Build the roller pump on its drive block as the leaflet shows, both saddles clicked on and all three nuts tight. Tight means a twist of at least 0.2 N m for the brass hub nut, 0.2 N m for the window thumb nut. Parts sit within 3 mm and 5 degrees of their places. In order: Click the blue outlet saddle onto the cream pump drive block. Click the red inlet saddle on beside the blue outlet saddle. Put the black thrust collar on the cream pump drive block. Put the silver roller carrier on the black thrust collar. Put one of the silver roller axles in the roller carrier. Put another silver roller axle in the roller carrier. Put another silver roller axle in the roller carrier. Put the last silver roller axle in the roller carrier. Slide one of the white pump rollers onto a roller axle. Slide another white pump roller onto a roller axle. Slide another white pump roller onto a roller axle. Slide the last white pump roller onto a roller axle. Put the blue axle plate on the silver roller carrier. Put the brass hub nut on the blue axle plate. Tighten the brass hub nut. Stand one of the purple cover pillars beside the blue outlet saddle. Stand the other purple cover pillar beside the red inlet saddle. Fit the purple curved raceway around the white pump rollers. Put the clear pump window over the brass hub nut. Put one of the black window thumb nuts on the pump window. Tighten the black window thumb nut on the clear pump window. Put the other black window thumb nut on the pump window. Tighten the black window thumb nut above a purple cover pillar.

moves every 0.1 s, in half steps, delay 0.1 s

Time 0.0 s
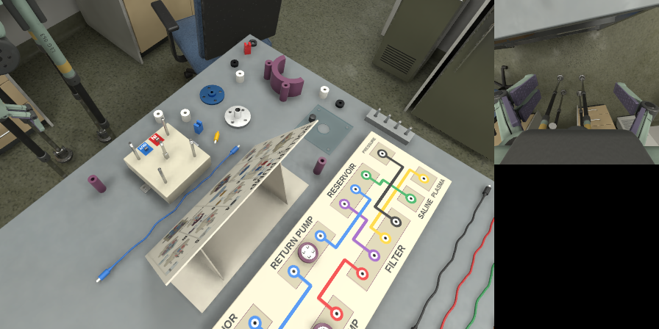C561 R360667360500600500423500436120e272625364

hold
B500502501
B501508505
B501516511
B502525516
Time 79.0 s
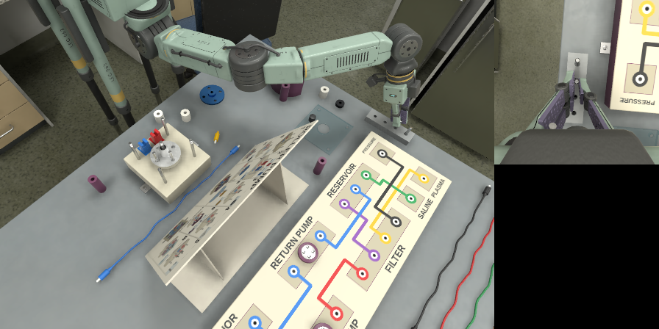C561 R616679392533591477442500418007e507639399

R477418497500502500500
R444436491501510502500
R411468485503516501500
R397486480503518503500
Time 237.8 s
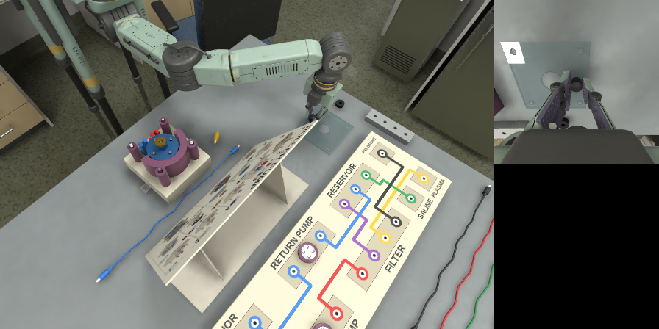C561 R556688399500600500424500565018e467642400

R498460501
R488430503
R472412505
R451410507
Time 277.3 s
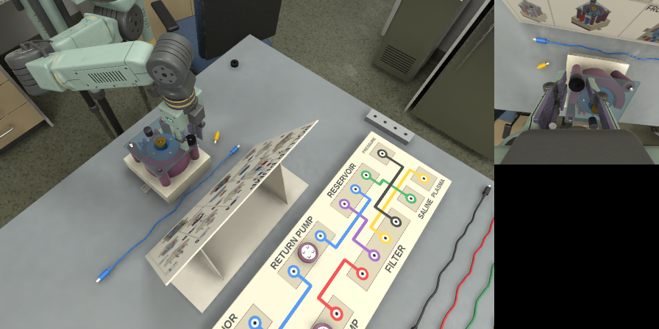C561 R471659359500600500447500415034e389629383

hold
R500500500
hold
hold
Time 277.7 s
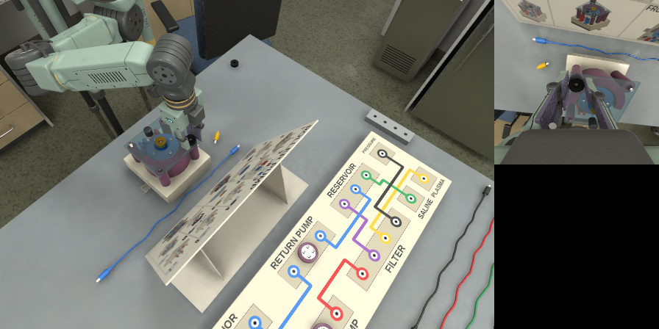C561 R471659359500600500447500415026e389629382

hold
R500500500500508500500
R500500500500546500500
R500500500500586500500
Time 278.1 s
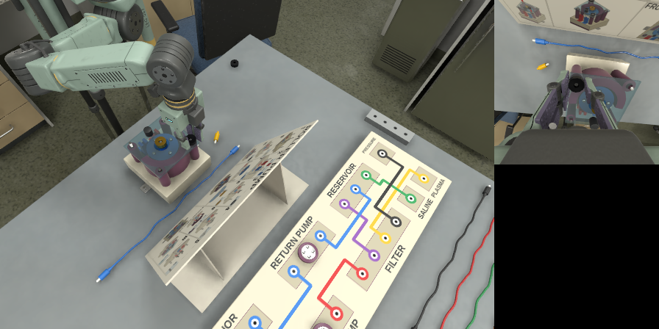C561 R471659359500600500443500418025e389629383

R500500500500608500500
R500500500500610500500
R500500500500610500500
R502500499500612500500
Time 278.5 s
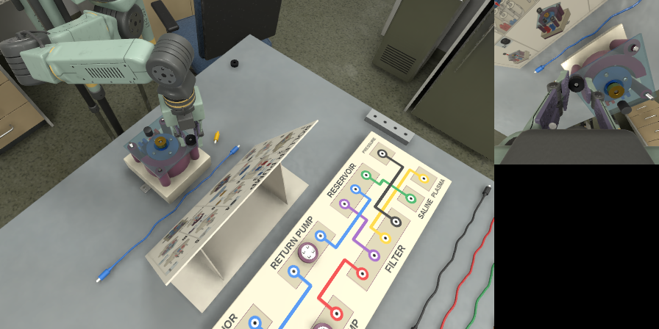C561 R471659359500600500402500481025e388624385

R502500499500610500500
R502500499500610500500e500486506
R502500499500614500500
R502500499500612500500e502500499
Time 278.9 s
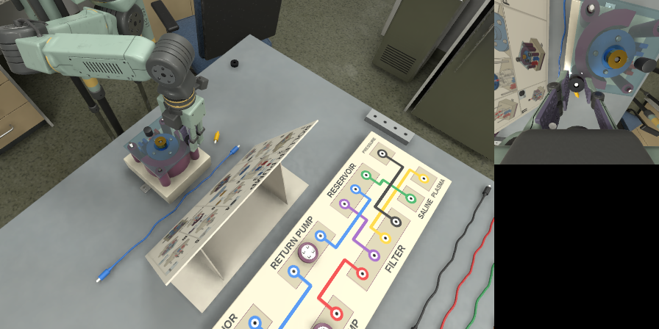C561 R471659359500600500419500558025e388619387

R502500499500612500500e502500499
R502500499500608500500e502508495
R502500499500610500500
R502500499500612500500e501506497
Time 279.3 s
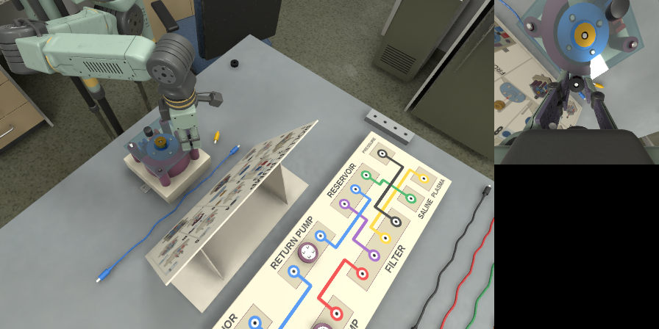C561 R471660359500600500487500599025e388619387

R502500499500610500500
R502500499500612500500e500502500
R502500499500612500500e500500500
R500500500500612500500e500506496
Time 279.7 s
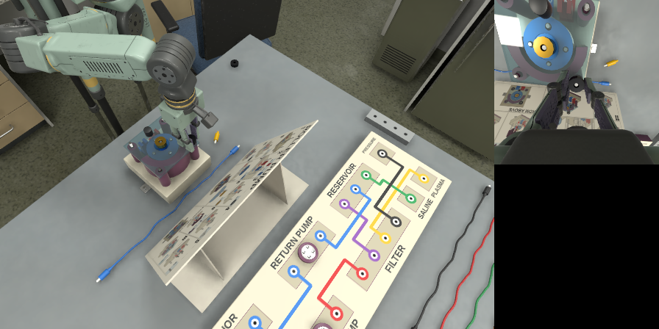C561 R471660359500600500564500577025e388618388

R499500498500610500500e499502498
R500500500500608500500e500494504
R500500500500612500500e501498502
R500500500500612500500e498498501
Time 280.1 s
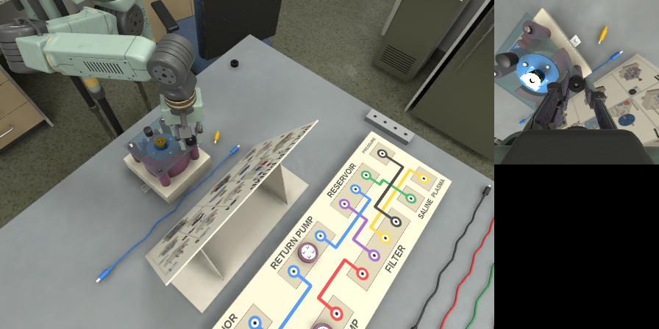C561 R471660359500600500600500508025e388618387

R500500500500612500500e499504498
R500500500500612500500e500500500
R500500500500610500500e499504498
R500500500500610500500
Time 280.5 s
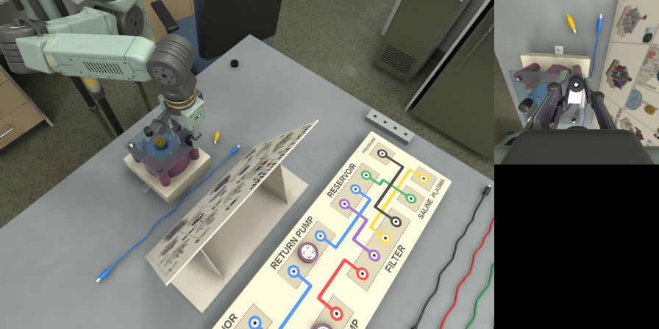C561 R471660359500600500574500433025e388619387

R500500500500612500500
R500500500500604500500e498472516
R500500500500566500500
R500498500500526500500
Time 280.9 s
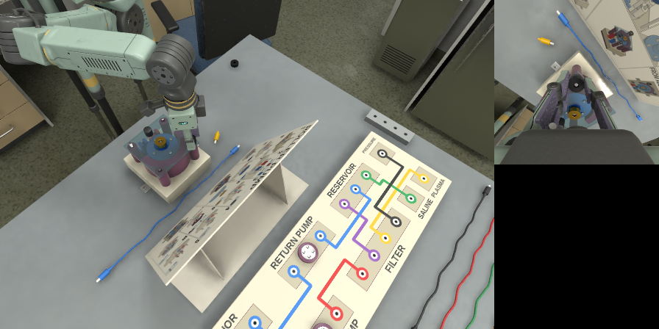C561 R471660359500600500507500400025e388615390

hold
hold
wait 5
R500496500500500500510
R500496500500500500509
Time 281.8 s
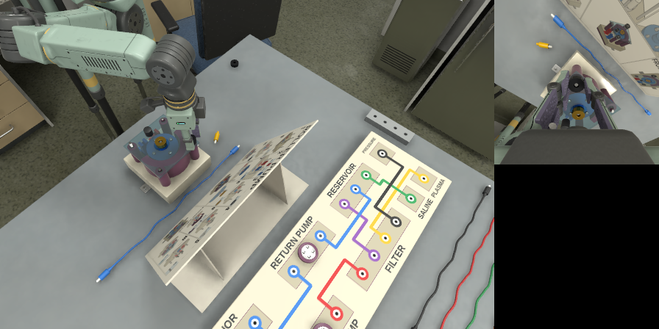C561 R471660359500600500502500400025e388614390

hold
hold
R500502500500476500500
R500502500500436500500
